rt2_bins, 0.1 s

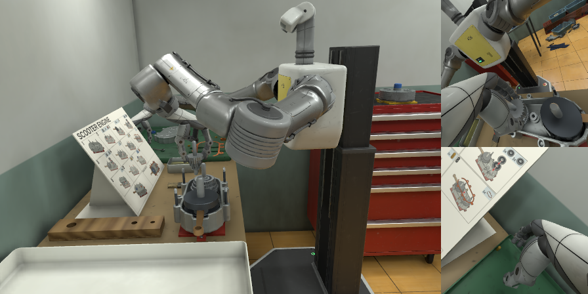R 724 -197 869, 0 0 -100, 96 29 0, 68, tips 12 9 134, 25 93 136, 7 92 135, -11 43 71. L 430 295 964, 0 0 -100, 84 54 0, 39, tips 14 -23 134, 25 -78 135, 6 -79 135, -11 -47 60. Base. Camera 347 1118 1243, 1 -96 -30, -100 0 -4

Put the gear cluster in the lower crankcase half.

0 128 128 128 128 128 128 89 128 128 128 128 128 128 128 128 128 128 128 128 123 125 124 128 129 120 196 128 128 128 128 128 128 128 128 128 128 128 128 128 128 128
